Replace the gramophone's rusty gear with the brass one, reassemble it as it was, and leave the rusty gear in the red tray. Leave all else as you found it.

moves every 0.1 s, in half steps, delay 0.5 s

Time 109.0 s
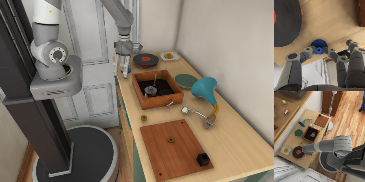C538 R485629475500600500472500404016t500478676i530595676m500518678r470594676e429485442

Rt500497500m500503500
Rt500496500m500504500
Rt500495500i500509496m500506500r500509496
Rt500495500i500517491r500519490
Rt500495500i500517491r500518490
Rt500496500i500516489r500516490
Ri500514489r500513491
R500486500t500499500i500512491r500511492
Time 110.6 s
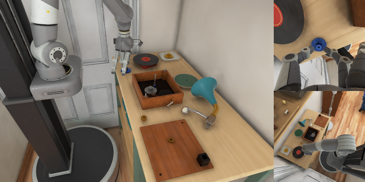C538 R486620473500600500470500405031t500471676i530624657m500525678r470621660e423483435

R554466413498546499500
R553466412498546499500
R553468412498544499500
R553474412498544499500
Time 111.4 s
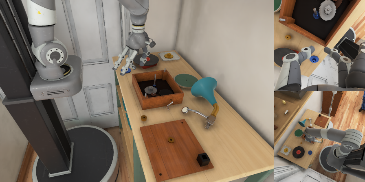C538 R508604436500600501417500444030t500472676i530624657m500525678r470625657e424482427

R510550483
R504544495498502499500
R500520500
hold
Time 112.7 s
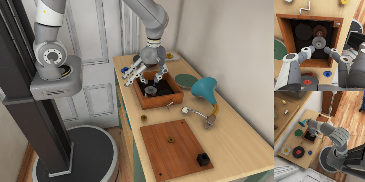C538 R519612417500600500403500476030t500472676i530624657m500525678r470625657e439487433

R499526497
R498518499
R499510502
R500502500
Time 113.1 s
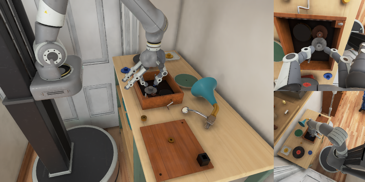C538 R519619417500600500403500476030t500472676i530624657m500525678r470625657e443488434

hold
hold
Rt500504500m500496500
Rm500495500
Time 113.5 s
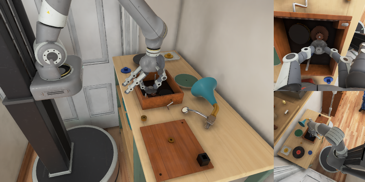C538 R519622417500600500403500476030t500472676i530624657m500525678r470625657e445490435

Rt500505500
Rt500504500m500495500
Rt500504500m500495500
Rt500499500m500495500
Rt500501500m500497499
Rt500505498i500497503m500492497r500497503
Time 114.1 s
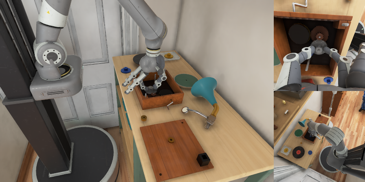C538 R519622416500600500403500476024t500475676i530624657m500522678r470625657e445489435

Rt500510497i500493506m500488495r500493506
Rt500511496m500487494r500493506
R500496500i500492506m500486495r500492506
R500478500i500492506r500492506
R500456500i500492506m500486495r500492506
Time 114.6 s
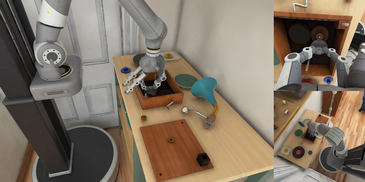C538 R519622416500600500403500476019t500476676i530624657m500518678r470625657e445489435

R500430500i500492505r500492505
R502414496i500492505r500492505
R507426484i500492505r500492505
R515450467i500492505r500492505
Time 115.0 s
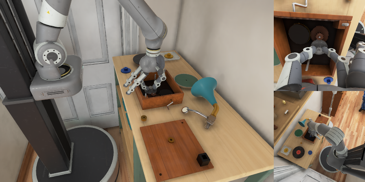C538 R519620416500600500403500476016t500478675i530615665m500518678r470615665e444489435

R527482444i500493504r500492504
R535506421
R542520407
R543524403i500498501r500496501
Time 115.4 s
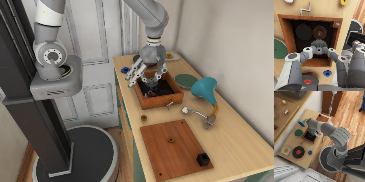C538 R520604415501600500403500476016t500478675i530606671m500518678r470606671e436485431

R543528403
R543532403
R542540405
R540544411
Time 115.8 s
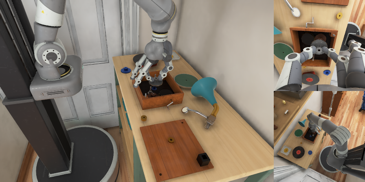C538 R526603402500600500403500476016t500478675i530599675m500518678r470598675e445489430

R538542416
R533540425
R523542449
R511540474
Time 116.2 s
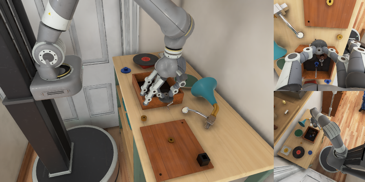C538 R536611378499600500403499476016t500478675i530598675m500518678r470595676e462498425

R505532494
R502524501
R499514502
hold
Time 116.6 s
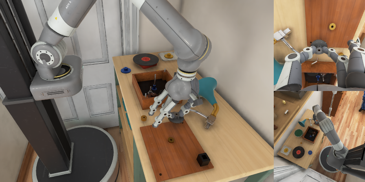C538 R543620363499600501403499476016t500478675i530598675m500518678r470594676e475508417

hold
hold
Rt500507498m500489496
Rt500502500m500496499
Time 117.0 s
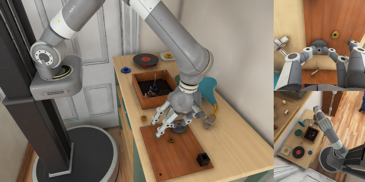C538 R544627361500600500403500476016t500478675i530598675m500518678r470594676e477510416

Rt500499500m500501500
Rt500498500m500502500
Rt500497500m500503500
Rt500496500m500504500
Ri500502499m500504500r500502499
Rt500497500
hold
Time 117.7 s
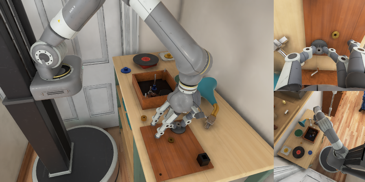C538 R544627361500600500403500476021t500476676i530598675m500520678r470594676e477510416

hold
R500496500
R500476500
R499454502t500501500i500511493m500501500r500512494
R495450511i500515490r500519489
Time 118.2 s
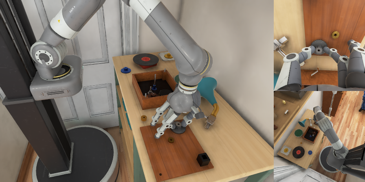C538 R544627361500600500403500476028t500473676i530599675m500524678r470596675e477510416

R489458526i500520487
R476470548i500515489r500517488
R465476568i500511492r500512491
R460478581r500509493e442458531
R457478586i500503497
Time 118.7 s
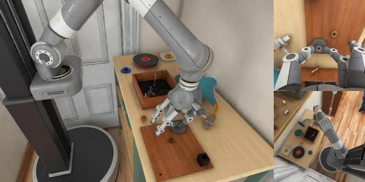C538 R543620361500600500403500476028t500472676i530604672m500524678r470601673e473506417

R456478588r500502498
R456480588i500501499
R457486586r500501499
R460496581
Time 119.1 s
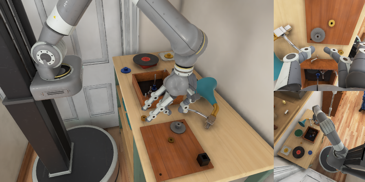C538 R537613376501600500403501476028t500473676i530623658m500525678r470622659e463498424

R468510567
R477518547
R488514523
R497504507
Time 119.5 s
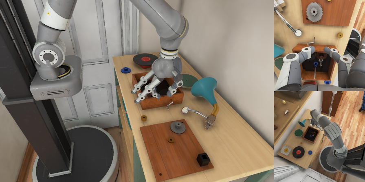C538 R528609393501600500403501476028t500473676i530624657m500525678r470624657e448490430

hold
hold
hold
hold
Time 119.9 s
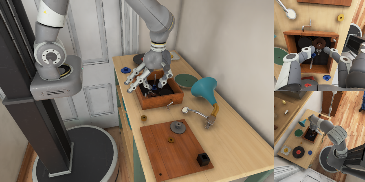C538 R522612406500600500403500476028t500473676i530625657m500525678r470624657e443488432

hold
R500522500
R500544500
R500550500
R500544500
R497534501
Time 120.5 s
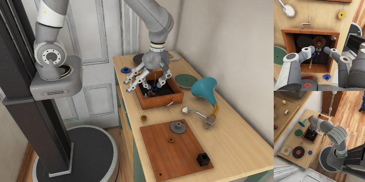C538 R522612406500600500403500476028t500473676i530625657m500525678r470624657e443488432

R498522499
R500510500
R500506500
Rt500498501
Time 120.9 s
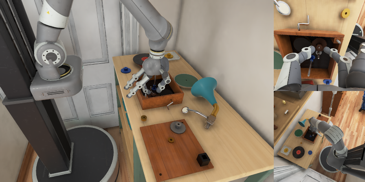C538 R522622406500600500403500476028t500473676i530625657m500525678r470624657e449491434

Rt500497501
Rt500501501m500497500
Rt500503501m500496500
hold
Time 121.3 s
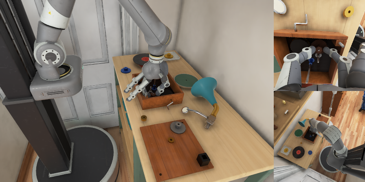C538 R522624406500600500403500476024t500476675i530625657m500523678r470624657e451492434

Rt500498500m500496500
Rm500496500
Rt500503499m500498499r500500501
Rt500507498i500496504m500494497r500497503
Rt500511497i500493506m500489495r500493506
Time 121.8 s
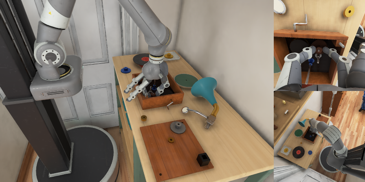C538 R522625406500600500403500476019t500477676i530625657m500520678r470624657e451492434

R500496500t500511497i500493506m500487495r500493506
R500480500i500492506r500492506
R500458500t500509497i500492506r500492506
R499436502i500492506r500492506
